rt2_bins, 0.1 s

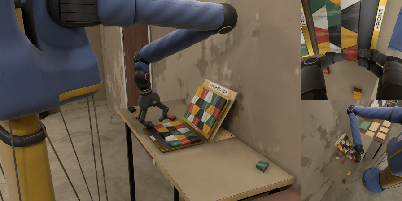R 511 -69 45, 25 -8 -97, -91 33 -26, 34, tips 0 -29 159, 15 27 160, -15 27 160. Base. Camera -412 -1162 669, 60 73 -33, 77 -64 -4

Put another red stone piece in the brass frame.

0 128 128 128 128 127 128 204 128 128 127 128 127 127 128 127 127 128 128 128
